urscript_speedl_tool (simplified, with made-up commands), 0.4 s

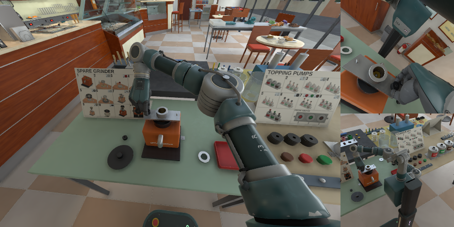R -102 352 356, -1 100 -1, -7 -1 -100, 10, tips 14 29 124, 16 64 125, 6 45 63, -10 43 56, -22 41 51. Base. Head 6 46. Camera 555, 0 72 69, 100 0 0

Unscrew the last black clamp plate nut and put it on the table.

speedl(in_tool([0.001, 0.001, -0.001, 0.01, 0.02, -1.18]), a=5)
rq_move(255)
set_thumb([0.000, 0.000, 0.000])
set_index([0.000, 0.000, 0.000])
set_middle([0.000, 0.000, 0.000])
set_ring([0.000, 0.000, 0.000])
set_little([0.000, 0.000, 0.000])
set_base([0.000, 0.000, 0.000])
set_head([0.00, 0.00])
